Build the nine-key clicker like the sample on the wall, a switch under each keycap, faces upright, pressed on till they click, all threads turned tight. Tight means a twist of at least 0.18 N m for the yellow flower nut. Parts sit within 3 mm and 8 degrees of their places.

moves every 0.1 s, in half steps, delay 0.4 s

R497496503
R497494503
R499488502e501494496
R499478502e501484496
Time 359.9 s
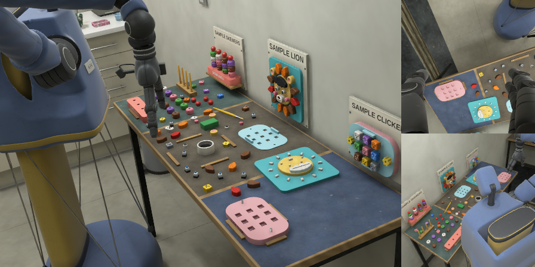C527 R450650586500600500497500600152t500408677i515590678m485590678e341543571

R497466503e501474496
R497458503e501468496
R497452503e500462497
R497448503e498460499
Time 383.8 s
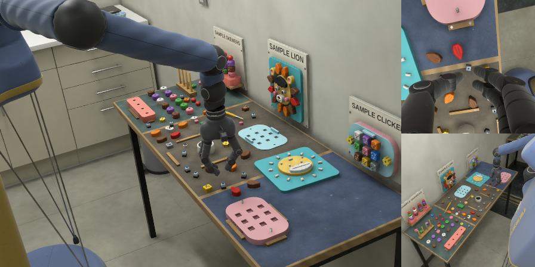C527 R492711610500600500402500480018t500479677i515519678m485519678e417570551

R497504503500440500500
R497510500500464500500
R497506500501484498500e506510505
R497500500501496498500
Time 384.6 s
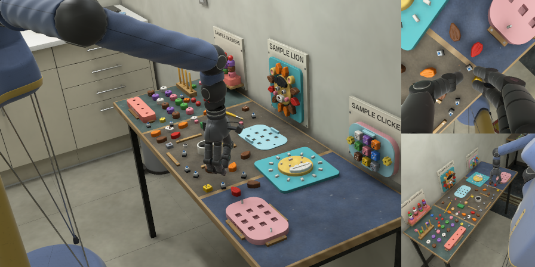C527 R492711611500600500453500412018t500479677i515519678m485519678e418569552

R497486500500560500500
R497492500500584500500
R497496497500592500500e503512503
R497498497499594502500
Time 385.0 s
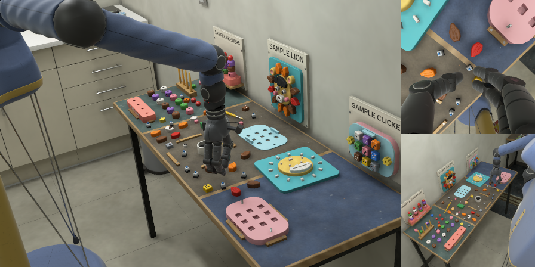C527 R492710610500600500446500416018t500479677i515519678m485519678e418569551

R496496499499594502500
R496496499498596499500e501510498
R496496499498596499500
R497500500500604500500
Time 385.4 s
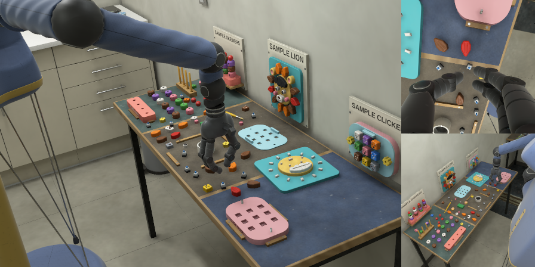C527 R492709610500600500411500455018t500479677i515519678m485519678e417569551

R496502499500598500500
R497496497500596500500e498510499
R497496497500596500500
R496496499500596500500
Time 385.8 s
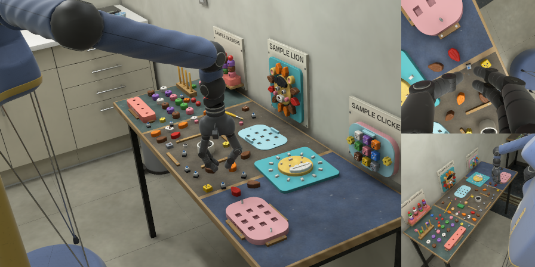C527 R492709610500600500406500534018t500479677i515519678m485519678e417571550

R496494499500594500500
R496496499500594500500e503508503
R496496499500594500500
R497496497500592500500
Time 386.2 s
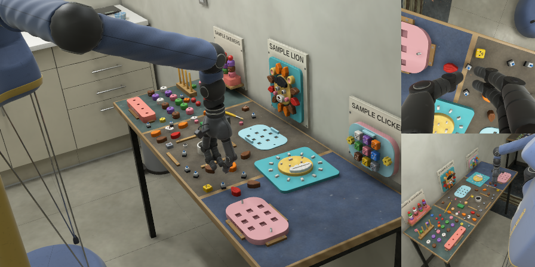C527 R492709609500600500446500584018t500479677i515519678m485519678e416572550

R497500497500580500500e503512503
R497508500500556500500
R497510500500532500500
hold
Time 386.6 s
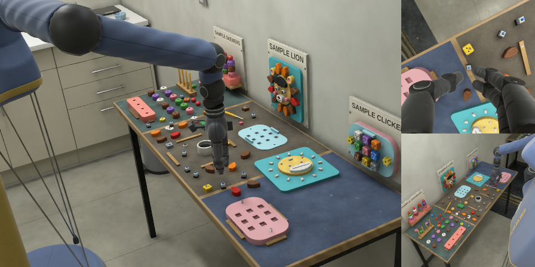C527 R491709609500600500515500599018t500479677i515519678m485519678e415573549

hold
R496496499500500500500
hold
hold
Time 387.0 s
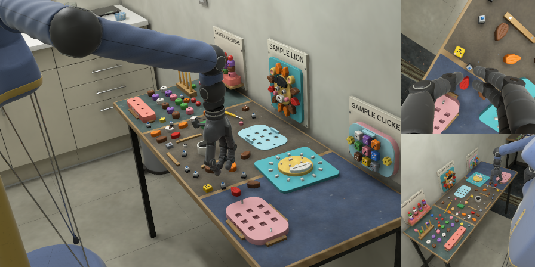C527 R491711609500600500556500583018t500479677i515519678m485519678e415574550

R496520502500502500500
R493542502500504500500
R493550502
R494546501500502497500
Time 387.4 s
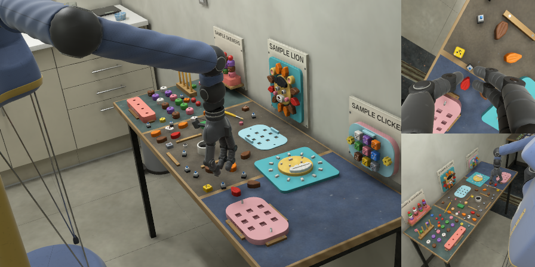C527 R491711609500600500558500582018t500479677i515519678m485519678e415574549

R496532499500502497500
R496518499
R497512500
R497508500
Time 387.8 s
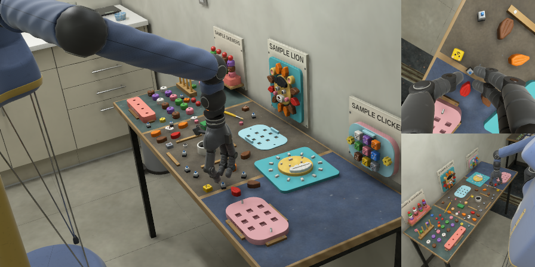C527 R491721609499600500559501581018t500479677i515519678m485519678e420575553

R497504500
R497502500
R497500500
hold
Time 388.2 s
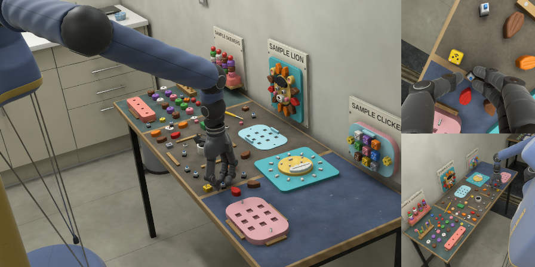C527 R491725609500600500560500580018t500479677i515519678m485519678e421575554

hold
R497500500
R497502500
R497504500
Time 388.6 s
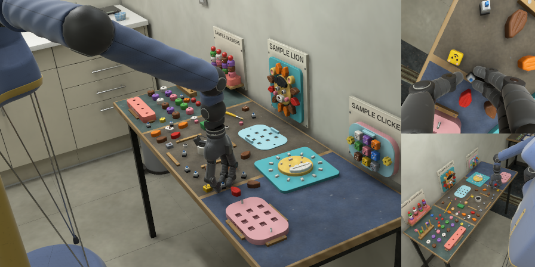C527 R491727609500600500560500580018t500479676i515519678m485519678e421575554

hold
hold
R499498502
R500492500
R500492500
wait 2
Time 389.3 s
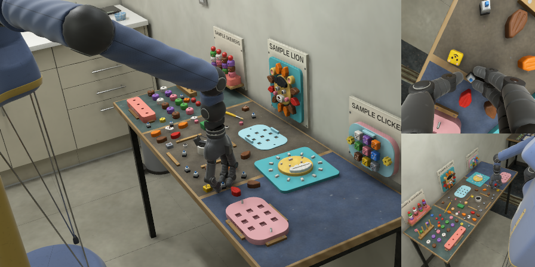C527 R491727609500600500560500580018t500479676i515519678m485519678e422575554

hold
Rt500504500i500496500m500496500
Rt500505500i500495500m500495500
Rt500505500i500495500m500495500
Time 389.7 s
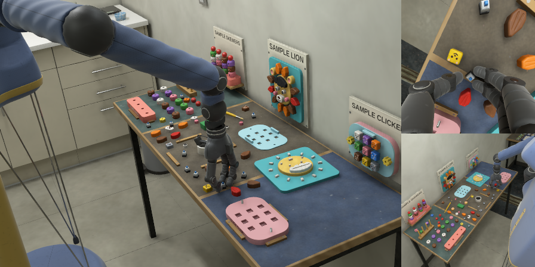C527 R491726609500600500560500580018t500479677i515520678m485519678e421575554

Rt500505500i500495500m500495500
Rt500505500i500495500m500495500
Rt500505500i500495500m500495500
Rt500501500i500499500m500499500
Rt500504498i500498498m500497498
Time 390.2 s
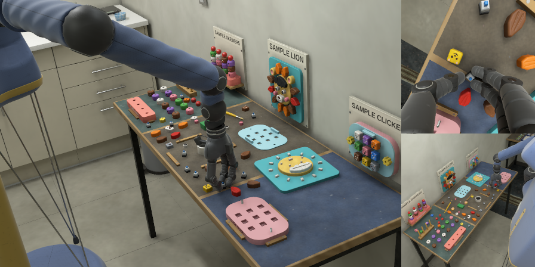C527 R491726609500600500560500580009t500483677i515515678m485515678e421575554

Rt500507496i500495497m500495497
Rt500508496i500494497m500494497
R497494500
R497488500
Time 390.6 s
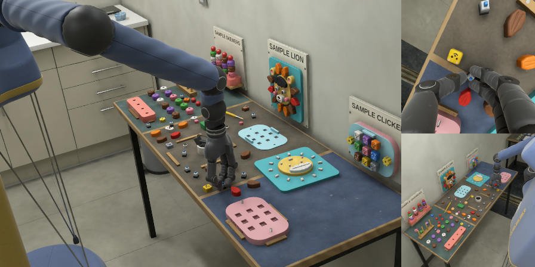C527 R491726609500600500560500580004t500486677i515512679m485512679e421575554

R497480500
R497466500
R498452499500498500500e486504486
R507442488500488500500
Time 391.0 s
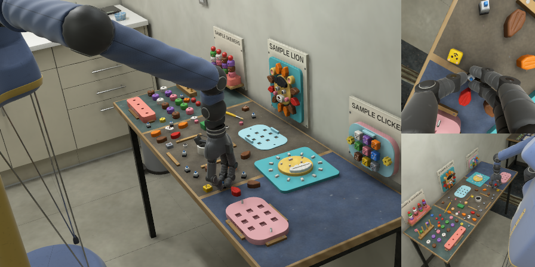C527 R491726609500600500560500580002t500488676i515512678m485512678e421575554

R516440474500476500500
R530458450499454502500
R545476431499436502500
R550490425500430500500
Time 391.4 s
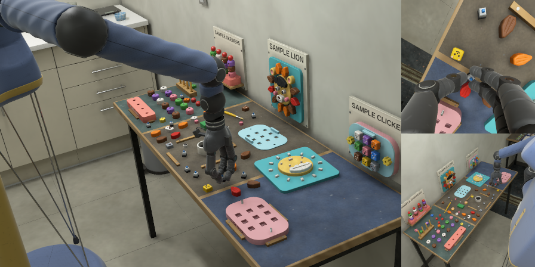C527 R492716608501600500556500583002t500488676i515512678m485512678e417575550

R550494425500428500500
R550496422498426499500e518502512
R550496425498428499500e523506516
R549496424498428499500e526508519
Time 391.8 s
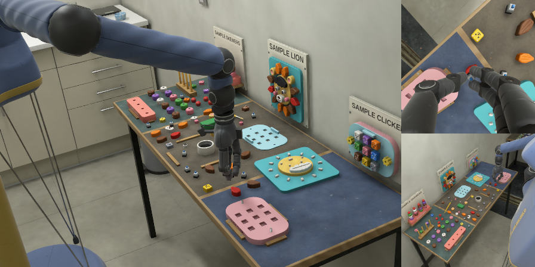C527 R501710594500600500517500599002t500488676i515512678m485512678e415572550

R549496424500428497500
R549496424500428497500
R552496424498426499500
R550496425498428499500
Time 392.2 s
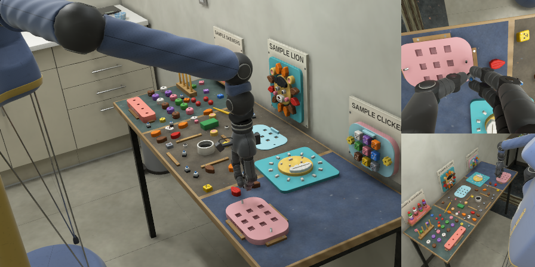C527 R511710579499600500469499595002t500488676i515512678m485512678e418572551

R538498441498442499500
R522500461497464497500
R508500484497482497500
hold
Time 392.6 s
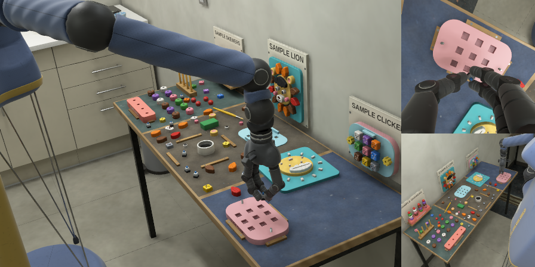C527 R525710560499600501419499559002t500488676i515512678m485512678e426574558

hold
hold
R497514500500492500500
R497530500501486498500
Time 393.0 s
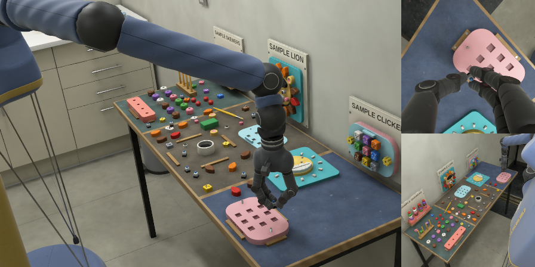C527 R528711555500600500410500544002t500488676i515512678m485512678e428575560

R497536500501488498500
R496532499500492500500
R496524502
R494514501
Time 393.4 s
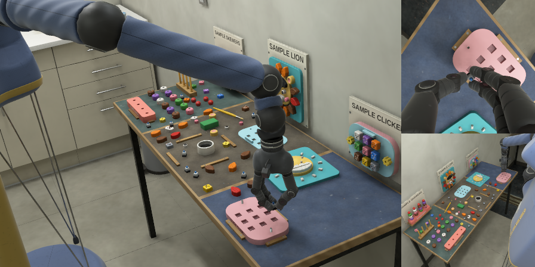C527 R528715555500600500408500539002t500488676i515512678m485512678e429576561

R496508499
R497504500
R497502500
hold
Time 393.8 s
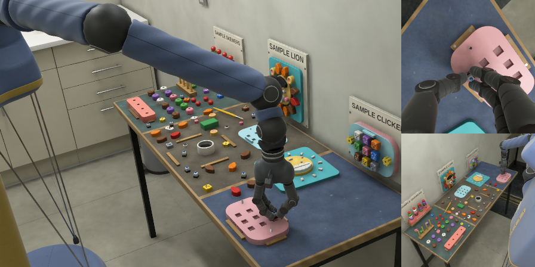C527 R528721555500600500407500536002t500488676i515512678m485512678e431577563

R496498502
hold
Rt500505498i500496498m500495498
Rt500502500i500499500m500498500
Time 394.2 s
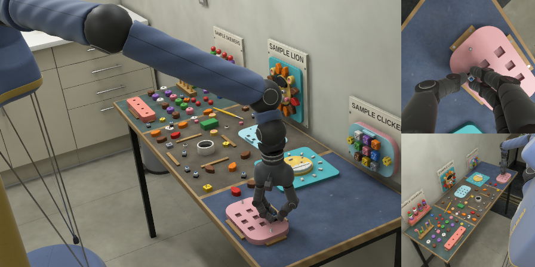C527 R528722555500600500407500536001t500488676i515512678m485512678e432578563

Rt500499500i500501500m500501500
Rt500498500i500502500m500502500
Rt500496500i500503500m500503500
R497496500i500503500m500504500
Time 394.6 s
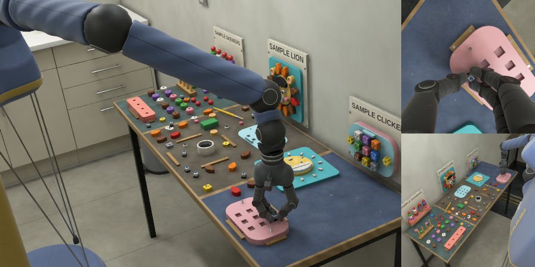C527 R528722555500600500407500536002t500488676i515512678m485512678e432578563

Rt500496500i500503500
hold
Rt500498500
hold
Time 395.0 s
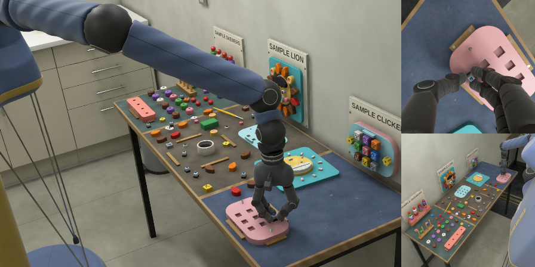C527 R528722555500600500407500536008t500485676i515515678m485515678e432578563

R496494502
R496486502t500501500
R497478500t500500501
R497466500
R496456502t500499500
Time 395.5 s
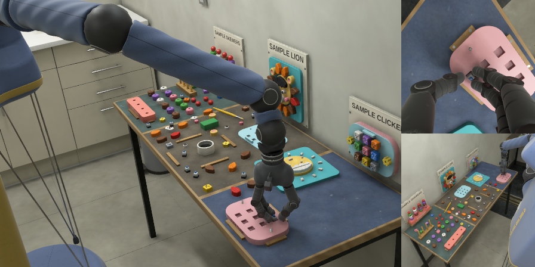C527 R528722555500600500407500536012t500482676i515517678m485517678e432578563

R487450516t500499500
R477456535
R460472565
R442490594500498500500e478500482
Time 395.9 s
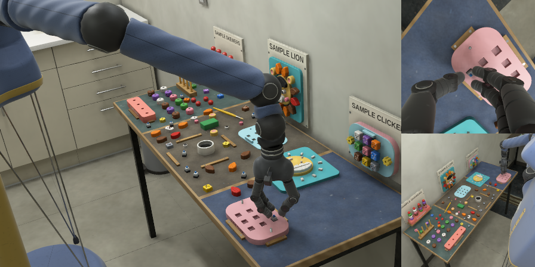C527 R528715555500600500407500536012t500482677i515517678m485517678e429575561

R434496606
R435496609502498501500
R433498608
R434500606e500504500
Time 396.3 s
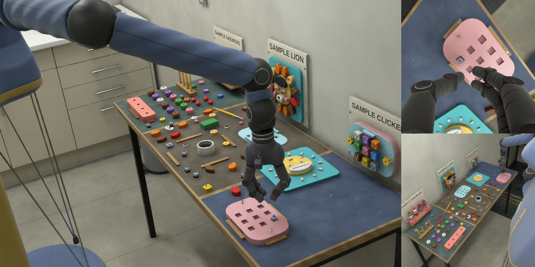C527 R520710569501600499406501535013t500481677i515517678m485517678e422572555

R434498606502498501500e503508503
R434498606e506508502
R433498608503498503500
R436498608
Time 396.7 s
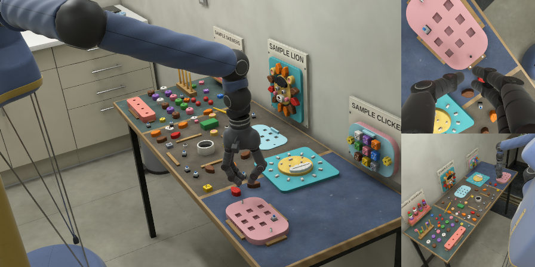C527 R508710590501600499406501534013t500481677i515517678m485517678e419570552

R434498606
R434496606502498501500
R434496606e530518524
R434498606502498501500
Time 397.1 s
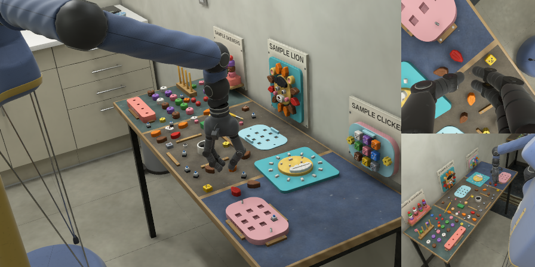C527 R494710613501600500406501533013t500481677i515517678m485517678e419571552

R434498606
R434496606
R434496606500498503500
R434498606
